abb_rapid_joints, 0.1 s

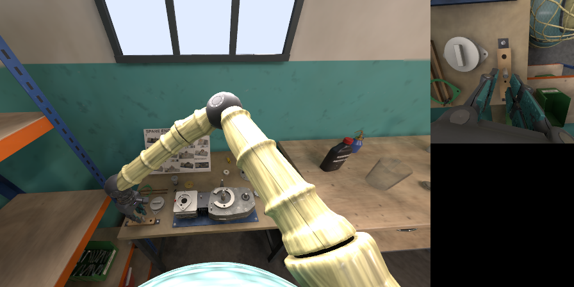R joints 106 -14 61 98 -77 -56 34, 495 335 887, 0 0 -100, -94 35 0, 26. Torso joints 714. Camera 136 -7 1576, 79 -6 -61, -7 -100 0
MoveAbsJ [105.7,-13.9,60.7,97.6,-76.7,-55.9,33.8], vmax, fine, tool0;
g_MoveTo 25.8;
Set_torso [714.0];

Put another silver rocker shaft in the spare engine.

g_MoveTo 0.0;
